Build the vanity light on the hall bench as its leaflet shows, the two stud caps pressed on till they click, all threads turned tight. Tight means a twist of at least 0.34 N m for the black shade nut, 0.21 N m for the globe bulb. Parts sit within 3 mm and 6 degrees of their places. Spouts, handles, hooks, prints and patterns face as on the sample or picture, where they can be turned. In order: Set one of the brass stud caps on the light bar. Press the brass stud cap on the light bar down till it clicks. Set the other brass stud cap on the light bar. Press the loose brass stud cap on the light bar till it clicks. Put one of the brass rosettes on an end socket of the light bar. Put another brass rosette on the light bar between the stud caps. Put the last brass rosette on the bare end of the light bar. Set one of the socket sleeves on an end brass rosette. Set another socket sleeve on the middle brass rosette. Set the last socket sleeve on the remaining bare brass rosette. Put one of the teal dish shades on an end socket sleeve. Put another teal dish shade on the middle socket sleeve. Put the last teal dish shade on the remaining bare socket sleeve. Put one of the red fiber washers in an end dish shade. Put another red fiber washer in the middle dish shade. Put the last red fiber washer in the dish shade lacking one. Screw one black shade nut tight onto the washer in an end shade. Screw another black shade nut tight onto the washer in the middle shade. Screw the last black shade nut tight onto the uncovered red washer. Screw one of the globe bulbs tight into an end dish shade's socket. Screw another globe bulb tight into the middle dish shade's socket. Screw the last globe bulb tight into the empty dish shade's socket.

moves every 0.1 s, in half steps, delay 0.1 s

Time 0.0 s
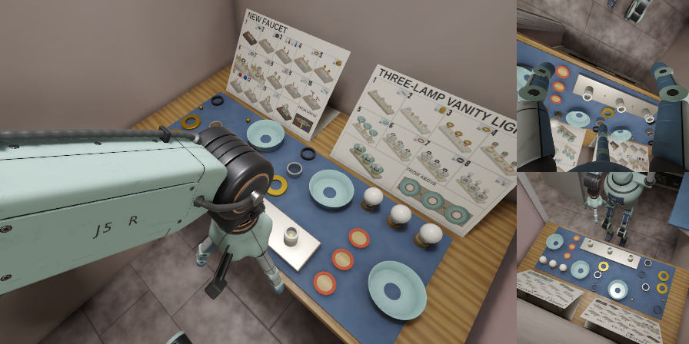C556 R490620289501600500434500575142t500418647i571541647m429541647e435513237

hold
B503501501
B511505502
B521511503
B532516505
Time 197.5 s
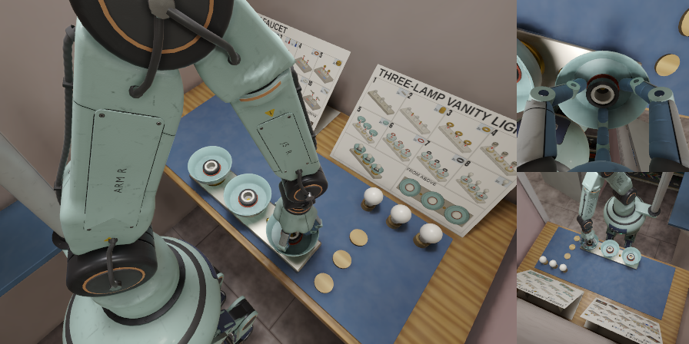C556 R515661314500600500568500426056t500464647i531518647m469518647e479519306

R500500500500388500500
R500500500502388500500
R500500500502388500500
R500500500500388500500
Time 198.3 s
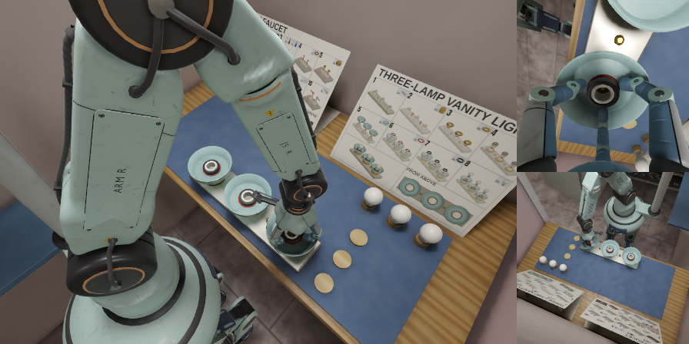C556 R515661314500600500567500574056t500464647i531518647m469518647e479519306

R500500500500386500500
R500500500500388500500
R500500500500388500500
R500500500500388500500
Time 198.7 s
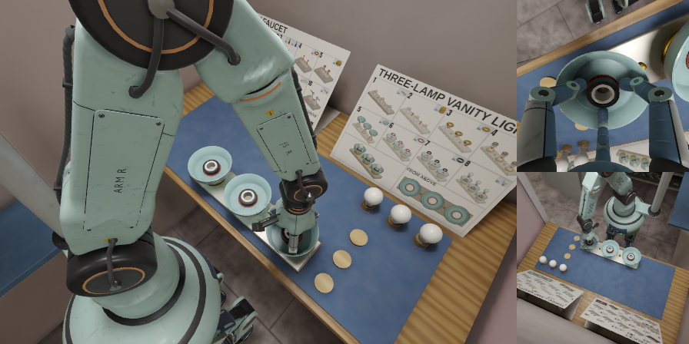C556 R515661314500600500488500599056t500464647i531518647m469518647e479519306

R500500500502390500500
R500500500502388500500
R500500500500388500500
R500500500500388498500
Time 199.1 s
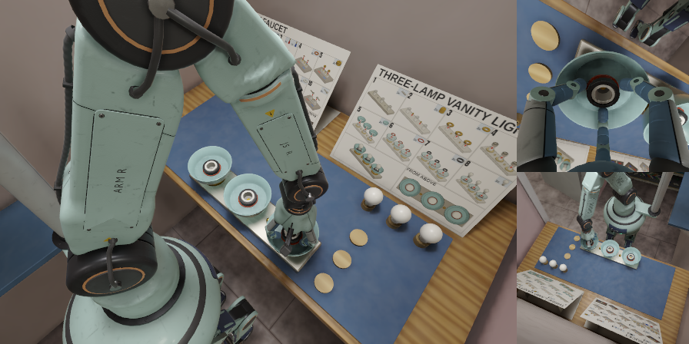C556 R515661314500600500419500558056t500464647i531518647m469518647e479519306

R500500500502396500500
R500500500502434500500
R500500500500476500500
hold
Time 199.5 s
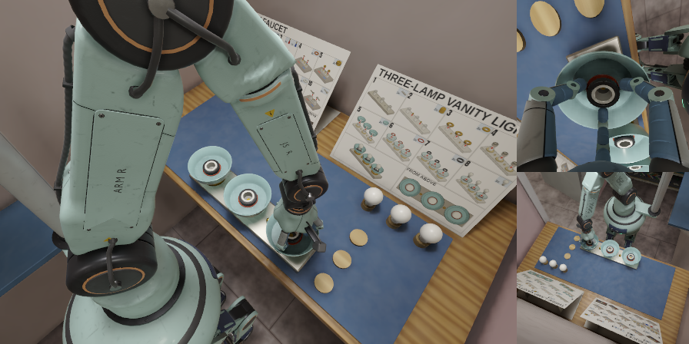C556 R515661314500600501400500502056t500464647i531518647m469518647e479519306

hold
R500500500500504500500t500505500i496498500m505497499
R500500500500508500500
R500500500500512500500t500505500i496498500m505497500
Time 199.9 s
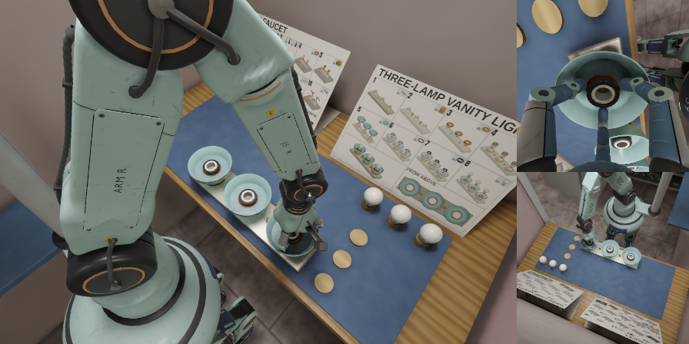C556 R515661314500600500400500503052t500467647i530517647m471517647e479519306

R500500498500520500500t500505500i496498500m504497500
R500500498500556500500t500501500i499500500m500499500
R500500500500592500500t500505499i494497498m506495498
R500502500498606500500t500509497i488493496m512492495
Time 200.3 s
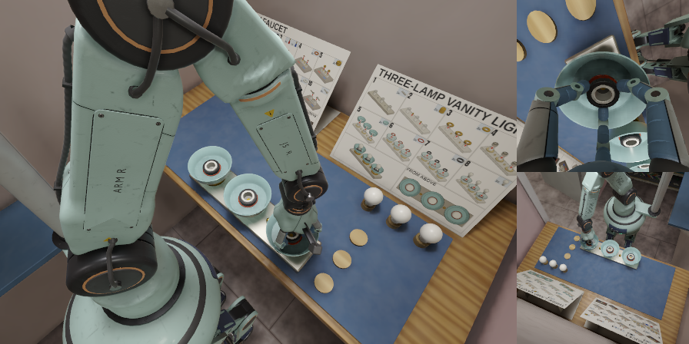C556 R515661314500600501406500533047t500469647i528516647m473517647e479519305

R500502500498610500500t500512495i484492493m515490493
R500500500500612500500i485492494
R500500500500614500500t500511496i485493494
R500500500500612500500
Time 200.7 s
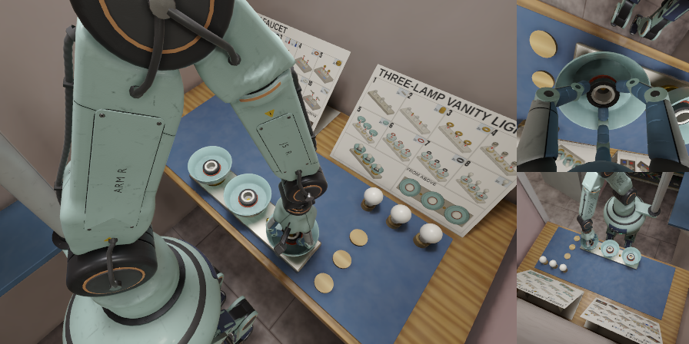C556 R515661314500600501460500592043t500471646i526514646m475516646e479519306

R500500500498612500500
R500500500498612500500
R500500500500612500500
R500500500500612500500
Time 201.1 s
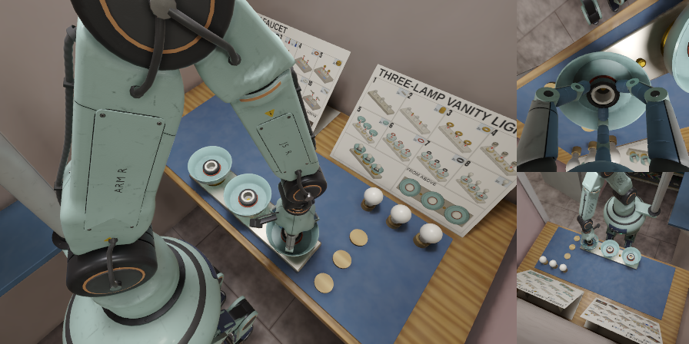C556 R514661314500600500540500591043t500471646i526514646m475515646e479519306

R502500500500612500500
R502500500500610500500
R500500500500614500500
R500500500500614500500
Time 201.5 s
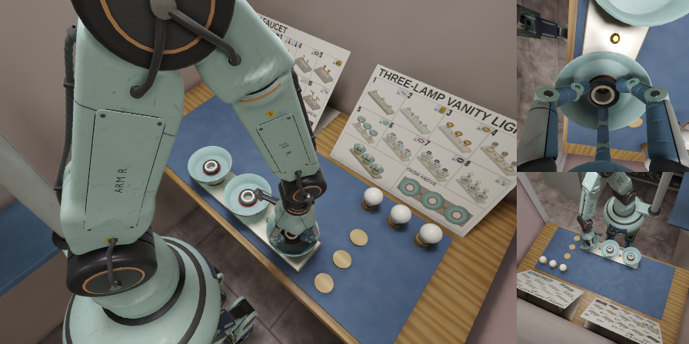C556 R515661314500600500595500531043t500470646i526514646m475515646e479519306

R502500500500612500500
R502500500500612502500
R500500500498612502500i485495495m513491495
R500500500498612500500
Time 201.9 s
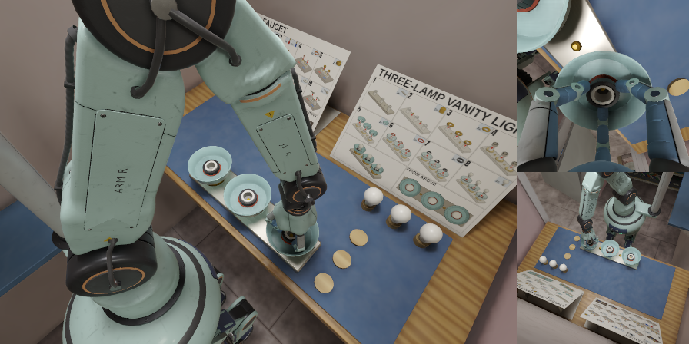C556 R515661314500600501587501451043t500470646i526514646m475515646e480520306

R500500500498614500500
R500500498500612500500
R500500498500610500500
R500500498498612500500
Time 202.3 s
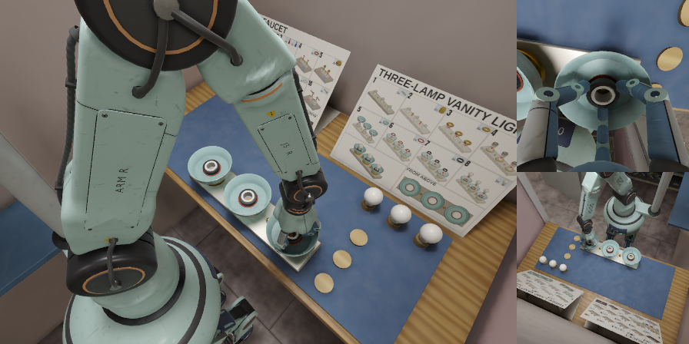C556 R515661314500600501522501403043t500470646i525515646m474515646e480520306

R500500500498612500500
R500500500500612500500
R500500498500612500500
R500500500498612500500
